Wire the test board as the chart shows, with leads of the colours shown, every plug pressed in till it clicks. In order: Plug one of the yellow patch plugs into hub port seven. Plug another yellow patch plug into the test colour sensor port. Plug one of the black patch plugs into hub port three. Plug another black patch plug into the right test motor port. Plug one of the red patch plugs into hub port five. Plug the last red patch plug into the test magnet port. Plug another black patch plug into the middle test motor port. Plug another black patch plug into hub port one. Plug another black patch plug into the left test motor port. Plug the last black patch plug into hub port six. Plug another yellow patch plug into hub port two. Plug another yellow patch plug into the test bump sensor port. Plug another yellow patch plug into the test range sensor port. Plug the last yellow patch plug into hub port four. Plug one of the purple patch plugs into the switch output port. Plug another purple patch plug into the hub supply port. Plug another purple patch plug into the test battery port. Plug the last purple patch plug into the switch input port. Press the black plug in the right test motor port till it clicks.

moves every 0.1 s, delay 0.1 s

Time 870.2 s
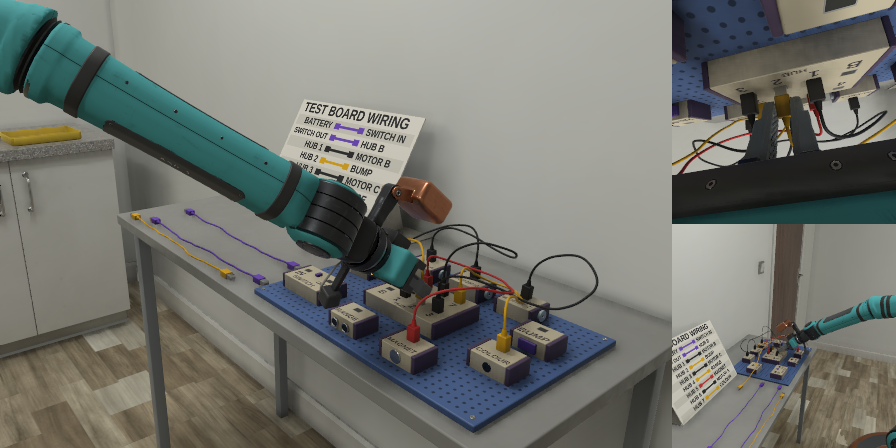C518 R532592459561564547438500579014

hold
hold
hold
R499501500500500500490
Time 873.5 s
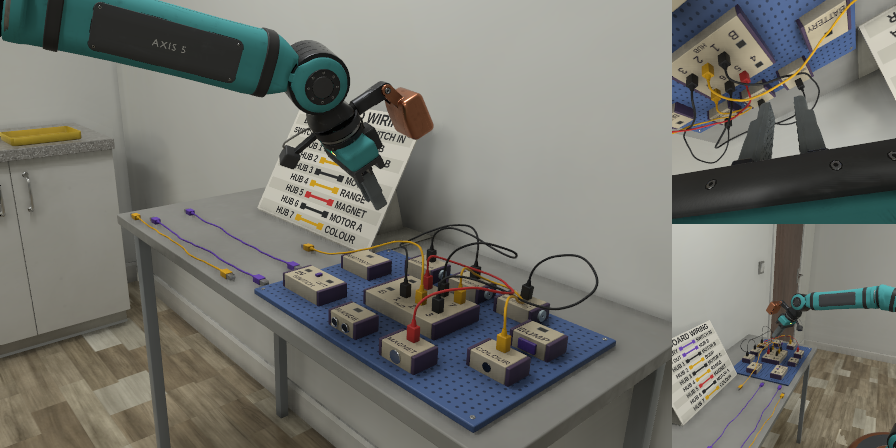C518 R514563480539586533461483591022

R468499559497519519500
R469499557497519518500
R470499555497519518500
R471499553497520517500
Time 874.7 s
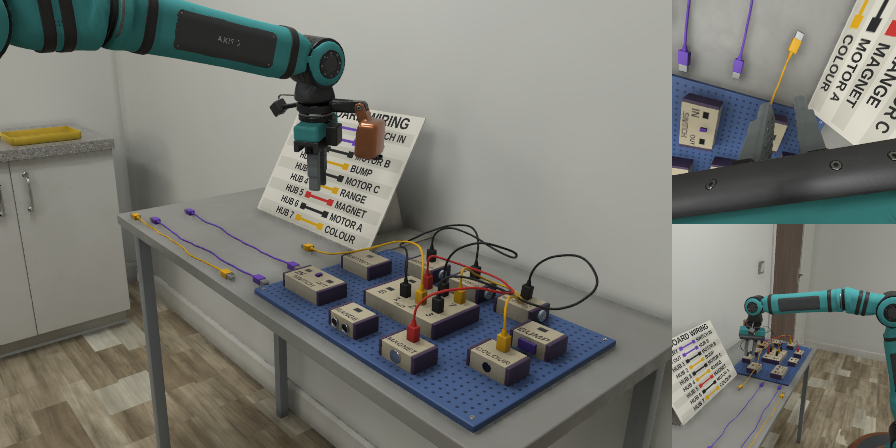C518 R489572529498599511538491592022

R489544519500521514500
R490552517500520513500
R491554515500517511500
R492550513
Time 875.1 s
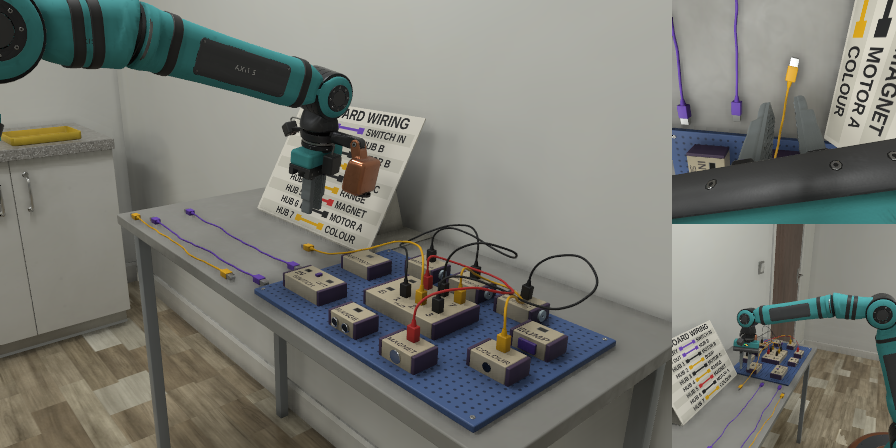C518 R487586534488598512556497582022

R493537509500506504500
R496521505
R497509502
hold
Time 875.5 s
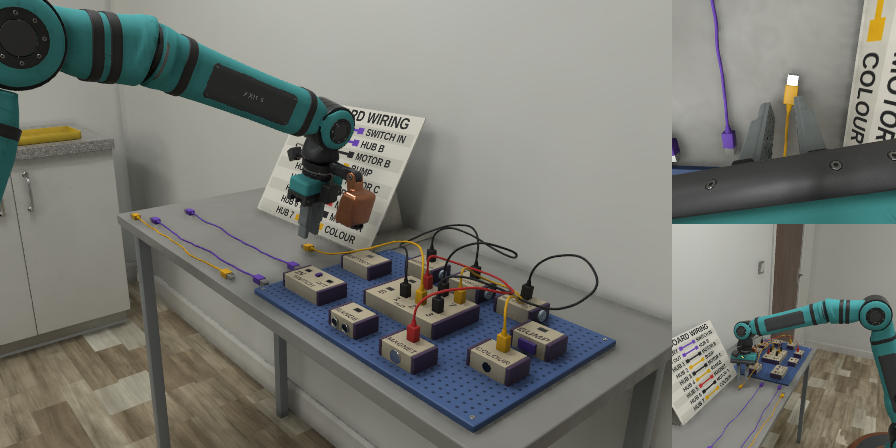C518 R485598537484598513563500578022

hold
hold
R500500501501506500505
R500501501502513500500
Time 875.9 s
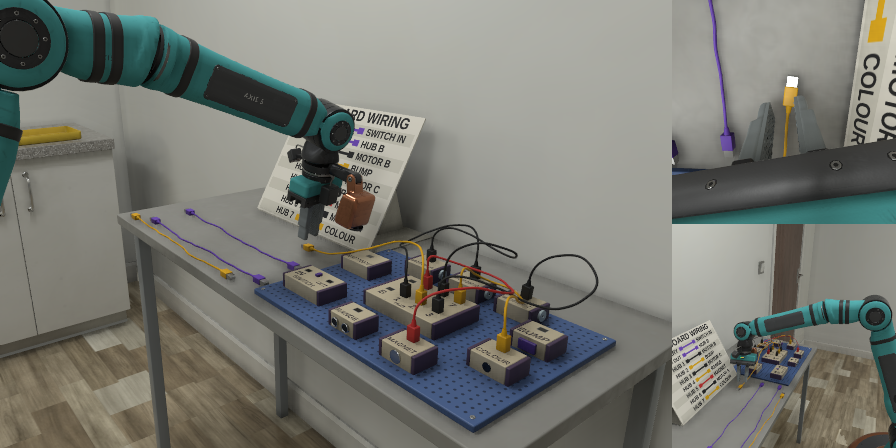C518 R485598537484598513563500578024

R500503502503518501500
R500503502504520501500
R500504502504521501500
R501504502504520500500
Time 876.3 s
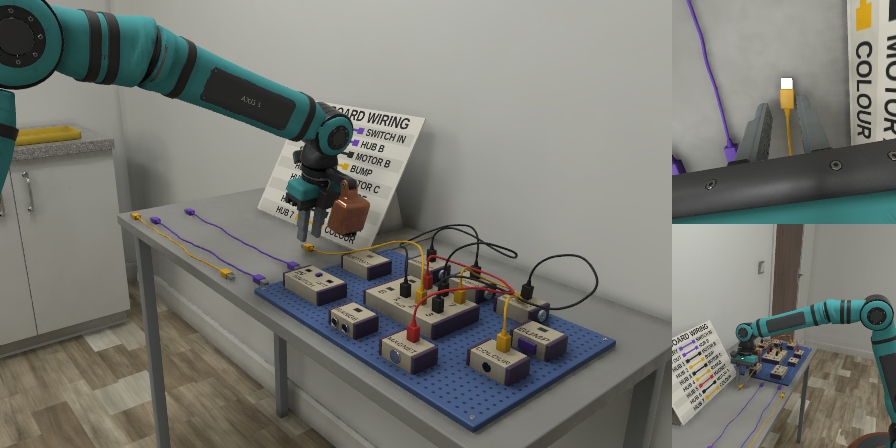C518 R485599538485597519576499565027

R500507501502515500500
R500510500
R500511500
R499509500
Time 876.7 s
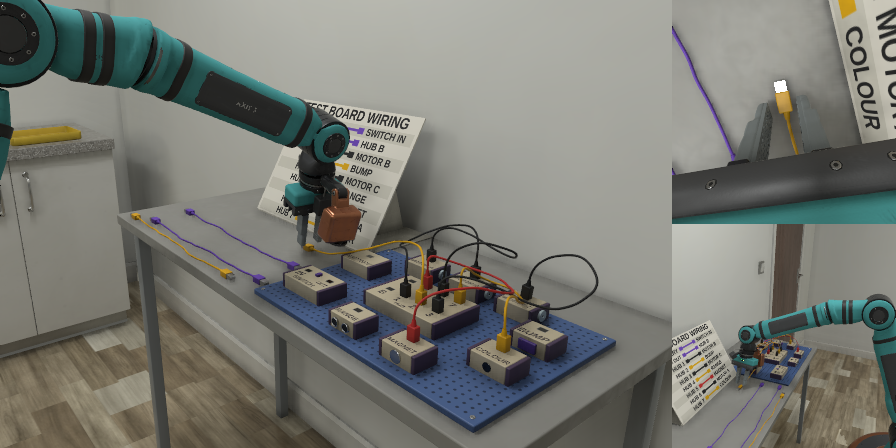C518 R486602539489597523585497552027

hold
hold
hold
R499499499500500500473
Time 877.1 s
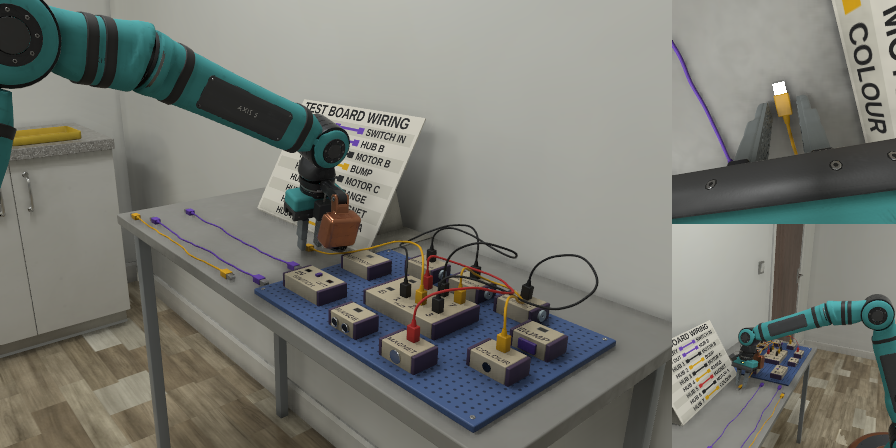C518 R486604539489597523585497552027

hold
hold
hold
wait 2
R500486499
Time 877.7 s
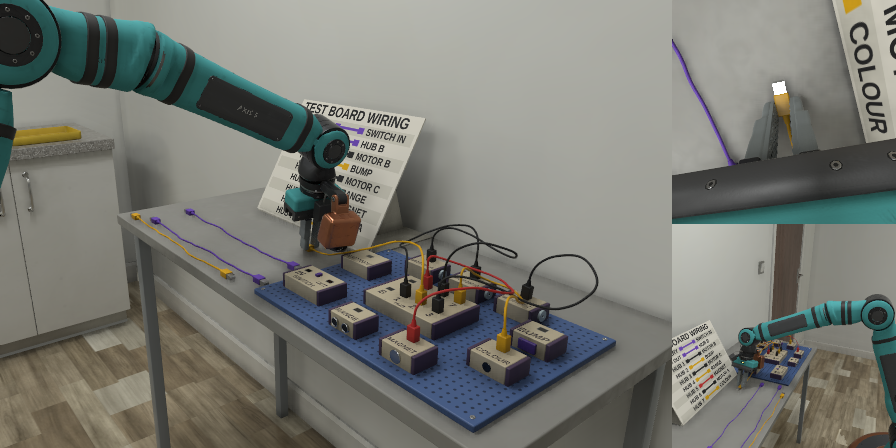C518 R486604539489597523585498552014

R501471498500499499500
R504451496500497497500
R506437492500494495500
R510429490499490492500
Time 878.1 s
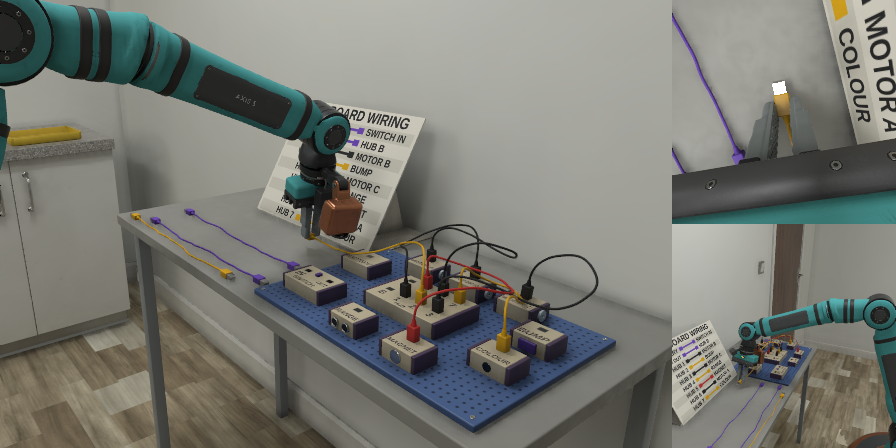C518 R487595538490597523584496553014

R512425488498486489500
R516427484497483486500
R521432477497481484500
R529444466497480483500
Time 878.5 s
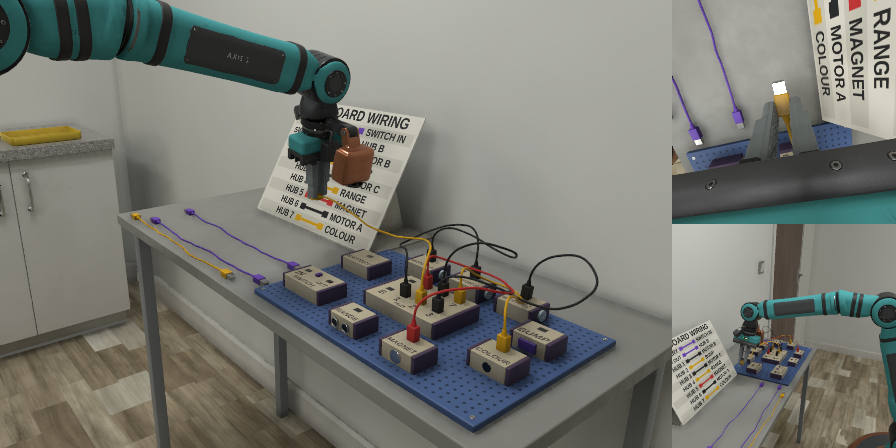C518 R491573534498598520575488566014

R535458456497480483500
R540474449496480483500
R543485444496480483500
R544492443496480483500
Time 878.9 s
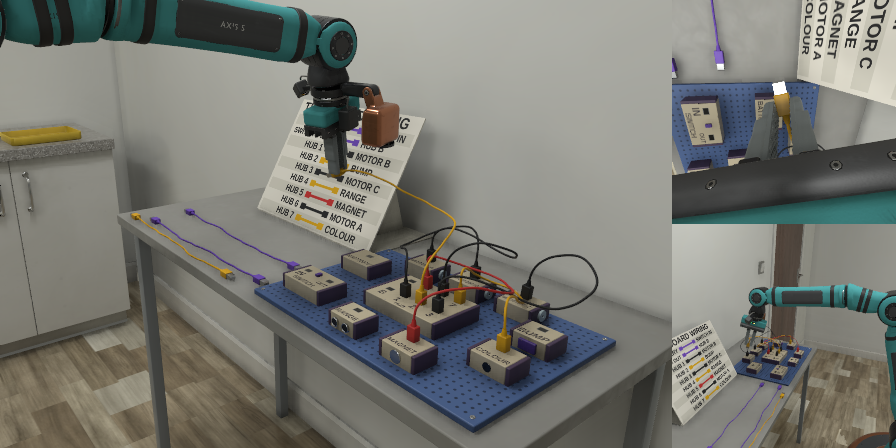C518 R502560521511598518555479581014

R544495442497480483500
R543495442497480483500
R543496442497480483500
R542496442496480483500
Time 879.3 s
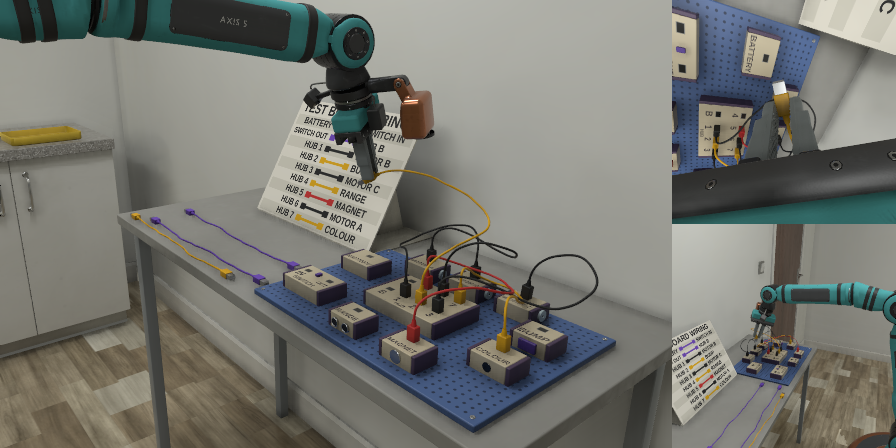C518 R518559501526595519529474592014

R542496442497480482500
R542496442497480482500
R542496442497480482500
R542497442497481483500
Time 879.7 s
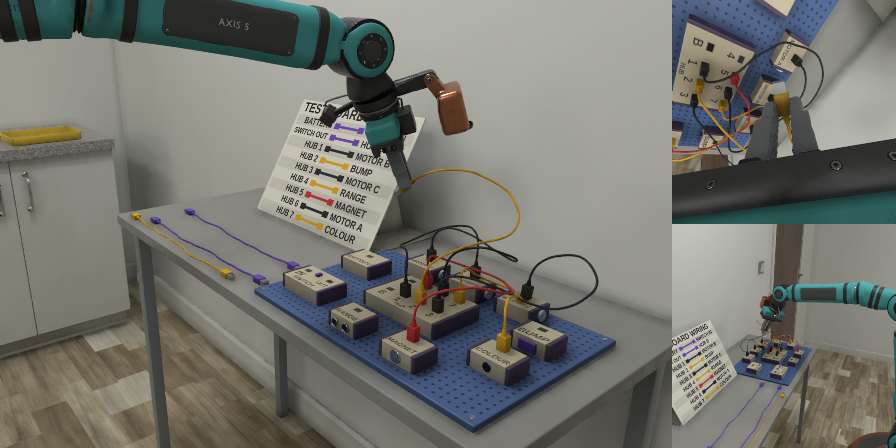C518 R529558485537590522506474596014

R541497442497481483500
R541497441497480483500
R540498441497480482500
R539504442497480482500
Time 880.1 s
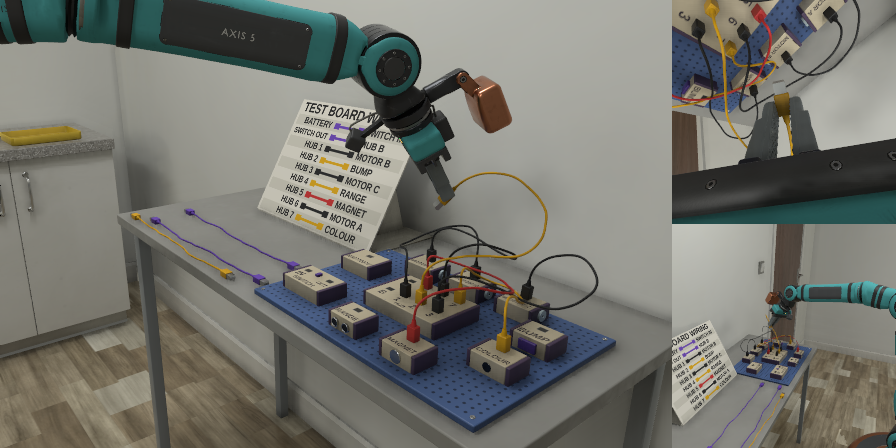C518 R543557467547584529480478596014

R538511443497480483500
R536522446496480483500
R534533450496481483500
R531544457497482484500
